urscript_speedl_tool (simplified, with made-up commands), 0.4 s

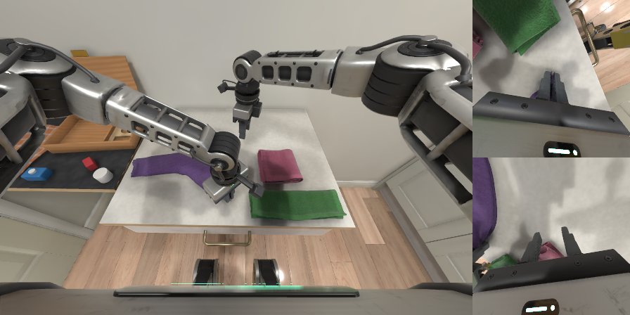R 29 377 414, -1 100 0, 34 0 94, 40. L -24 444 199, 1 100 -1, -73 0 -68, 6. Base. Head 0 52. Camera 572, 0 79 62, 100 0 0

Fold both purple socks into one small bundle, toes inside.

right: speedl(in_tool([-0.001, 0.001, 0.000, 0.00, 0.00, 0.00]), a=5)
right: rq_move(161)
left: speedl(in_tool([-0.064, 0.014, -0.136, 0.03, 0.38, -0.37]), a=5)
left: rq_move(242)
set_base([0.000, 0.000, 0.000])
set_head([0.00, 0.00])
